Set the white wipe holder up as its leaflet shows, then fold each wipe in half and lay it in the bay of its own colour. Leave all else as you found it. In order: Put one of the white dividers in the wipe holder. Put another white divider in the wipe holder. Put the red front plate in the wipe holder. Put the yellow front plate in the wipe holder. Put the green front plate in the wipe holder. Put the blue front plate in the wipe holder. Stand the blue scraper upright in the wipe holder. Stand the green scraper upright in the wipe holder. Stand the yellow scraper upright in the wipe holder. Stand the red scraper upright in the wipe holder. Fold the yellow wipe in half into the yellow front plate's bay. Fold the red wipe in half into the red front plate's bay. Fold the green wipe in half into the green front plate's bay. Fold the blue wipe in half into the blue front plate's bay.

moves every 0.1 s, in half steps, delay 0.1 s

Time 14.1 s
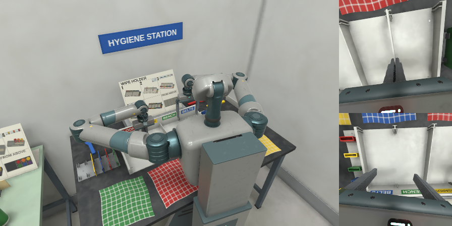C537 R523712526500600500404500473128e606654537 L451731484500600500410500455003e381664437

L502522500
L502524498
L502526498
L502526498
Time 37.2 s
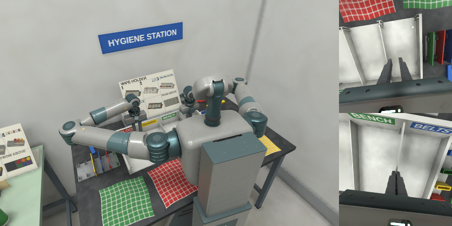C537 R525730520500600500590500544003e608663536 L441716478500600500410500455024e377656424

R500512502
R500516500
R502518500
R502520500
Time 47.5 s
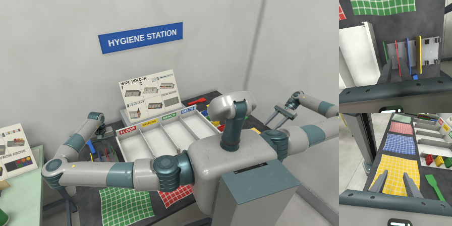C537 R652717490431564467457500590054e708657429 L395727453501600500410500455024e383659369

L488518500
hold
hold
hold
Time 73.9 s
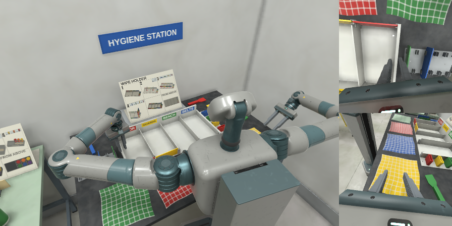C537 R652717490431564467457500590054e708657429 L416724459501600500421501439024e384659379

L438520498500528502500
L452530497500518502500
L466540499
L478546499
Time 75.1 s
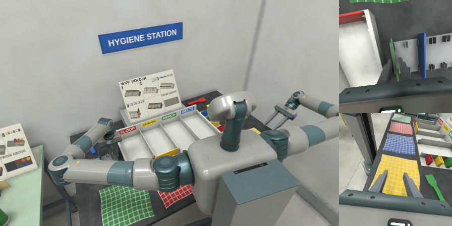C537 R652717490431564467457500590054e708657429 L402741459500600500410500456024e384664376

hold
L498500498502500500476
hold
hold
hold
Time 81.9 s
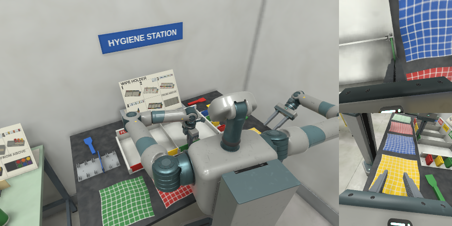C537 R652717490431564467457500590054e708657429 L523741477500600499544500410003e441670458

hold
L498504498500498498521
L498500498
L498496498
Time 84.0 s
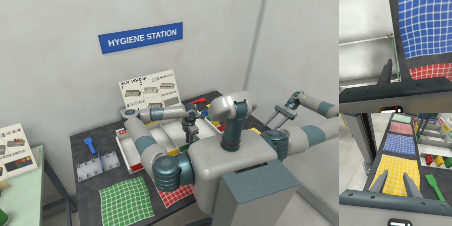C537 R652717490431564467457500590054e708657429 L522733477500600500543500410024e439665458

L409454480500538500500
L393468477500542500500
L381482473500542500500e400482427
L375492473500540500500
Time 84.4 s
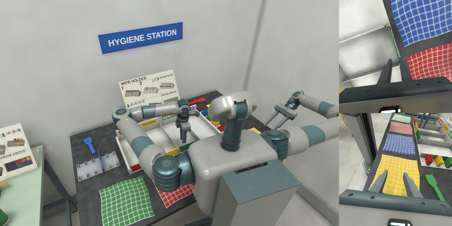C537 R652717490431564467457500590054e708657429 L510725475500600500526500403024e428660452

L371496471500540500500
L371498471498540502500
L371498471498540502500
L371498471500540502500
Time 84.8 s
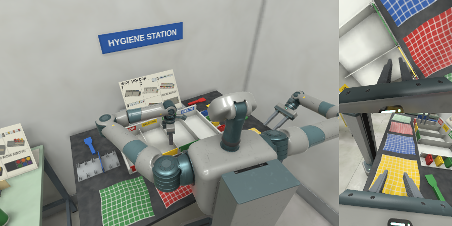C537 R652717490431564467457500590054e708657429 L490724471501600501503501400024e411659437

L371498471500540500500
L371500471500540500500e427494390
Re498502504 L371500471500540500500e435496390
L371500473500540502500e445496393
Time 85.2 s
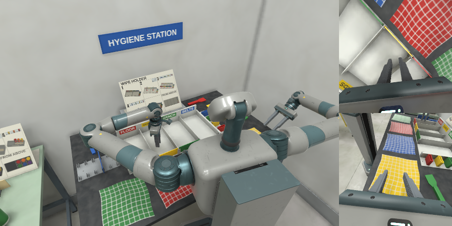C537 R652717490431564467457500590054e708658429 L470724466501600500481500402024e398659420

L371498473500540502500e449496391
L369498473500540502500
L367498471500542502500
L365500472500542500500
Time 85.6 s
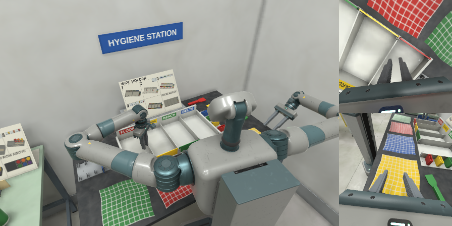C537 R652717490431564467457500590054e708657429 L450724462500600500460500408024e389658402

L367500471500542500500
L369500471500540502500
L369498471500540502500
L369498471500540502500
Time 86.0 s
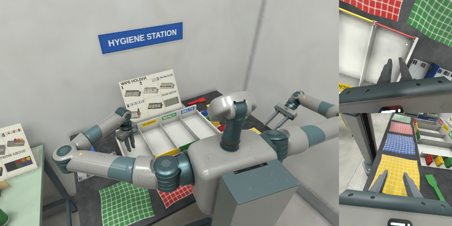C537 R652717490431564467457500590054e708657429 L429724458501600500440501420024e385659385

L371498471500540502500
L371498471500540502500e492494436
L371500471500540502500e494492442
L373500473500540502500
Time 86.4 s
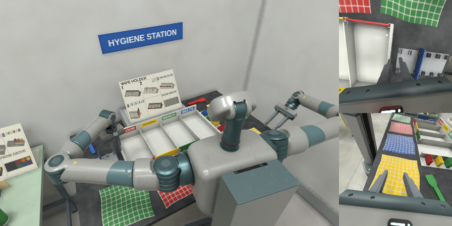C537 R652717490431564467457500590054e708657429 L408724454501600500424500435024e383659372

L385506475500536502500
L403512479500530502500
L428524484
L450532487502510502500
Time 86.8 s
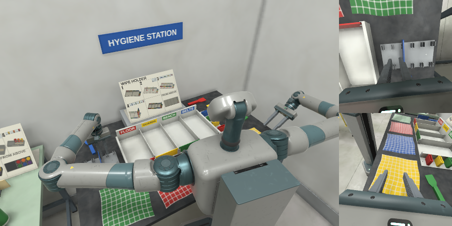C537 R652717490431564467457500590054e708657429 L389725450501600500412500452024e383658365

L468542491
L480546495
L488550496
L494550498500500500500
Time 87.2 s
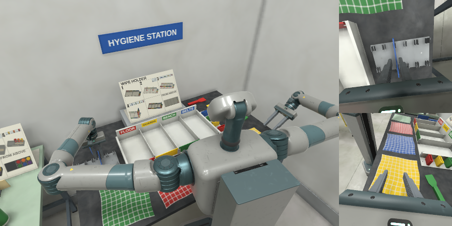C537 R652717490431564467457500590054e708657429 L383731449500600500410500456024e383659363

L498548498
L500540498
L500528498
L500516498
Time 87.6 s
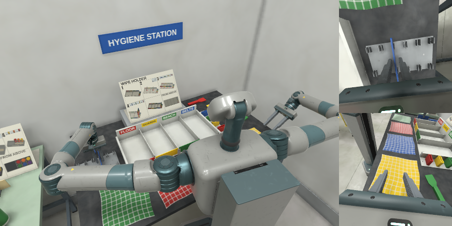C537 R652717490431564467457500590054e708657429 L382739449500600500410500456024e383661364

hold
hold
hold
L502500498500500500476
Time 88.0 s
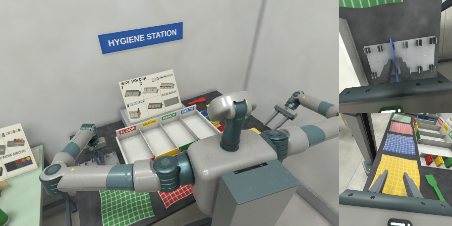C537 R652717490431564467457500590054e708657429 L382741449500600500410500456024e383662364

hold
hold
L498498498
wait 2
L498496498
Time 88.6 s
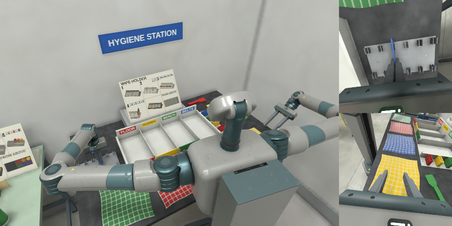C537 R652717490431564467457500590054e708657429 L382741449500600500410500456003e383662364

L498490498
L498472498
L500454498
L500436496
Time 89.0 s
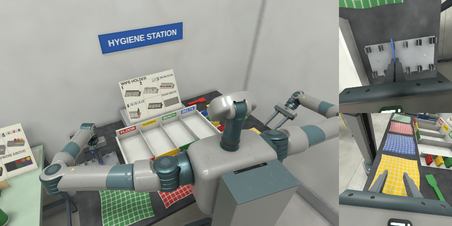C537 R652717490431564467457500590054e708657429 L382739449500600500410500456003e383662364

L502426498
L512422502500496500500
L528428505500492500500
L556440513500486500500
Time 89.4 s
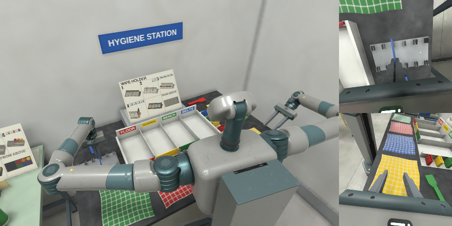C537 R652717490431564467457500590054e708657429 L383728449500600500411500455003e383660363

L582454518500480500500e499486534
L607470525500474500500e499490544
L621484529500470498500e501492556
L627494531500468498500e504498564
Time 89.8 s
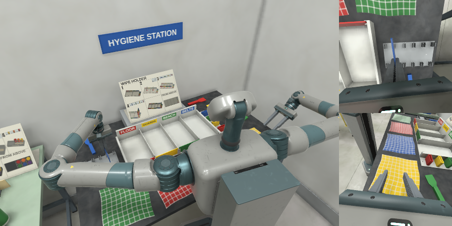C537 R652717490431564467457500590054e708657429 L396721452499600500416500445003e383658367

L629496531500466498500e506498572
L629498529500466498500e508500578
L627500529500466498500e512500584
L629500531500466498500e516500590
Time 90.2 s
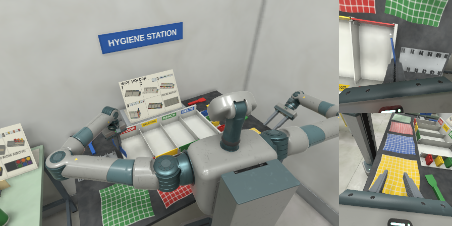C537 R652717490431564467457500590054e708657429 L416721458499600500428500431003e383657377

L631500531500466498500e523502597
L631500531500466498500e527502603
L629500531500468498500e533502607
L627498531500468498500e537500607
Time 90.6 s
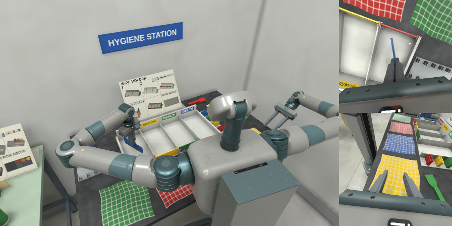C537 R652717490431564467457500590054e708657429 L437721463499600500442500418003e386657392

L627498531502468498500e545498609
L629498531502466500500e551500613
L631500531502466500500e559498614
L629500531500466498500
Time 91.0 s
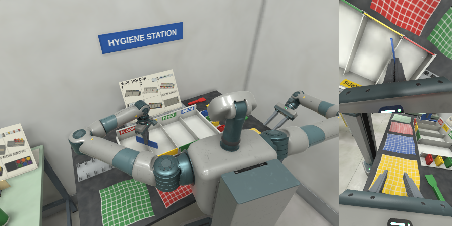C537 R652717490431564467457500590054e708657429 L457721468499600500458500409003e393657410

L629500531500466498500
L627500529500466498500
L627500529502468498500
L625498529502468498500
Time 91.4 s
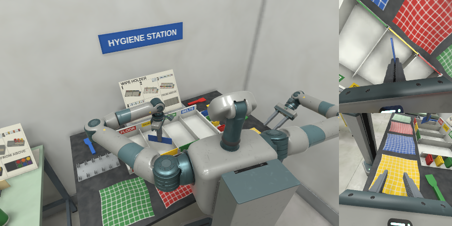C537 R652717490431564467457500590054e708657429 L478721474499600500476499403003e404657428

L627498531502468498500e595496596
L627498531500466500500
L631500531500466500500
L629500531500466500500
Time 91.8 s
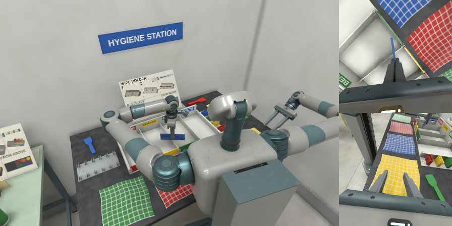C537 R652717490431564467457500590054e708657429 L498721479500600500494500400003e418657444

L629500531502468498500
L627500529502468498500
L627498529502468498500
L627498529502466500500
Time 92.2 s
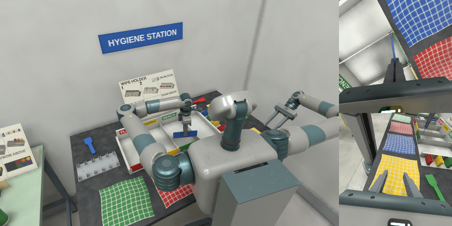C537 R652717490431564467457500590054e708657429 L519722485500600499512499401003e436657457

L629498531502466500500
L629500531502466500500
L627500531502468498500
L617504527502470498500
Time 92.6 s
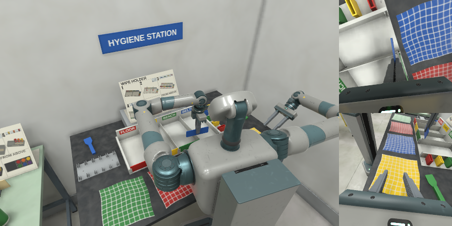C537 R652717490431564467457500590054e708657429 L540722490499600499531500405003e456656466

L603508523502474498500
L579520518502482498500
L554528513
L534534507
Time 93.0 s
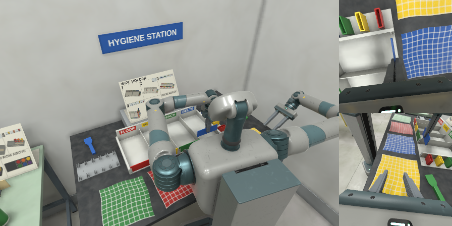C537 R652717490431564467457500590054e708657429 L556724494500600499543500410003e473657470

L522534503502498500500
L514526502
L508516500
hold
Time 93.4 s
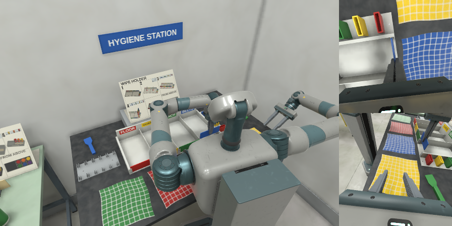C537 R652717490431564467457500590054e708657429 L559729495500600500544500410003e478661470

hold
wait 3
L500500496
L500504496
L500508496
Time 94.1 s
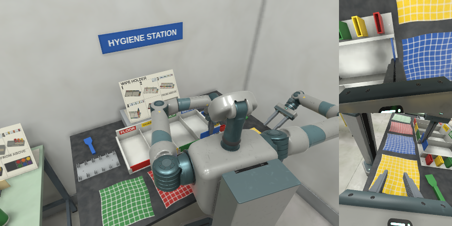C537 R652717490431564467457500590054e708657429 L560730495500600500544500410003e478661471

L500510498500500498500
L498514498
L498518498
L498522496
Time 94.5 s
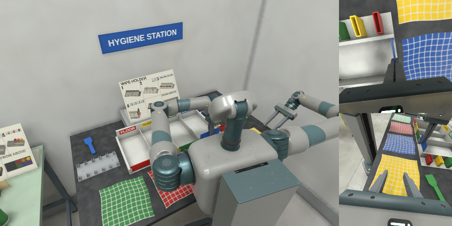C537 R652717490431564467457500590054e708657429 L560732495500600500544500410003e478662470

L500524496
L500528496
L500530498
L498530498
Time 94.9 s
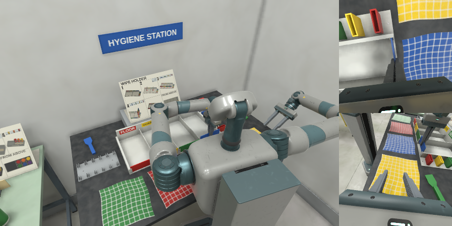C537 R652717490431564467457500590054e708657429 L560736495500600500544500410003e478665470

L498528498
L498524498
L500520498
L500514498
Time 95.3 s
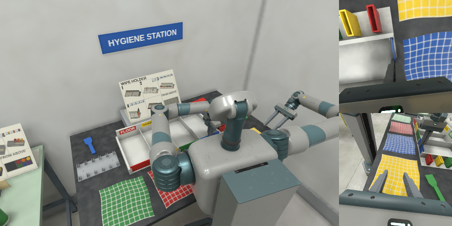C537 R652717490431564467457500590054e708657429 L560741495500600500544500410003e478668470

L500510498
hold
hold
L498504498500500498521
L498500498
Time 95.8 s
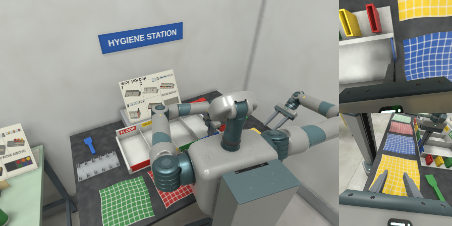C537 R652717490431564467457500590054e708657429 L560741495500600500544500410003e479668470

L500496498
hold
hold
hold
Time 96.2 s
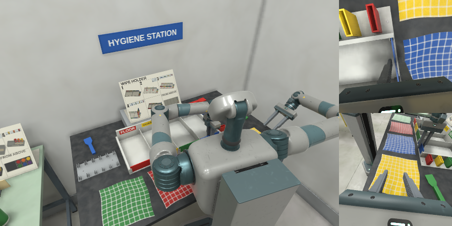C537 R652717490431564467457500590054e708657429 L560742495501600500544500410024e478669470

L498498498
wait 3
L498494498
L498488498
L498472498
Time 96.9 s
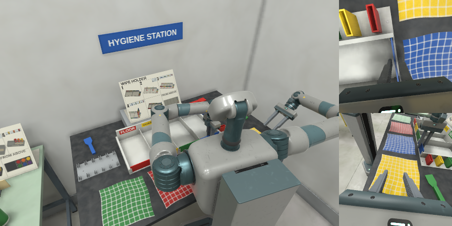C537 R652717490431564467457500590054e708657429 L560741495501600500544500410024e478668470

L498454496
L490436494500498500500
L478424493500496500500
L452422489500490502500
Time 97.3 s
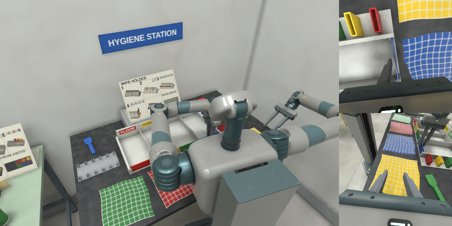C537 R652717490431564467457500590054e708657429 L560736495501600500545500410024e477665470

L430424484500486502503
L403438479498480504500
L387452473494476504503
L375468469490472506500
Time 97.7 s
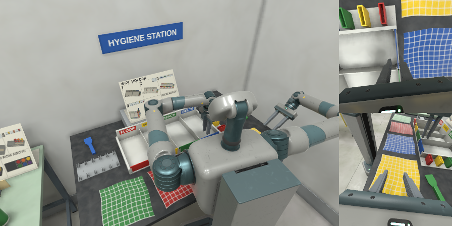C537 R652717490431564467457500590054e708657429 L550724493500600500550500414027e468658469

L367480465488468508500
L367488465486468508500
L367492465486468508504
L367492465486468508500e403492457
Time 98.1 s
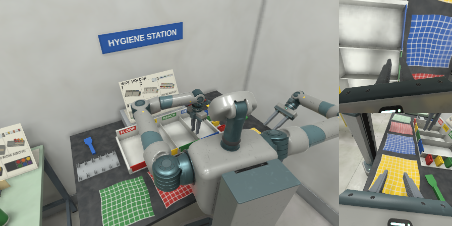C537 R652717490431564467457500590054e708657429 L530720489497600495564498423028e452655464

L365492464486468508500e403488451
L365490464486468510500
L367492463486468510505
L367490465488468510500
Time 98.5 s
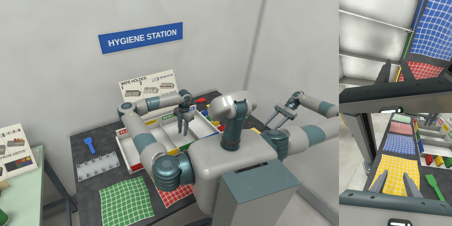C537 R652718490431564467457500590054e708657429 L509719483494599487577496436032e435654456

L365490466486468508500
L365492466488468508500e414490432
L365490464486466508504e424468432
L367492463488468510500e430462432
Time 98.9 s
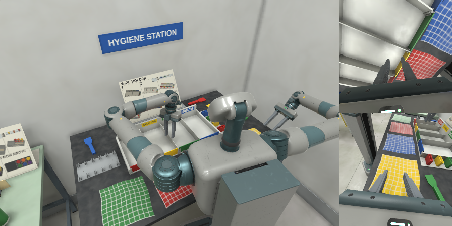C537 R652717490431564467457500590054e708658429 L488718478493597479587496451037e421653446

L369492465486468508503
L369490465488468508500
L367490465488468508500e440486428
L369492467492468510500e446484429
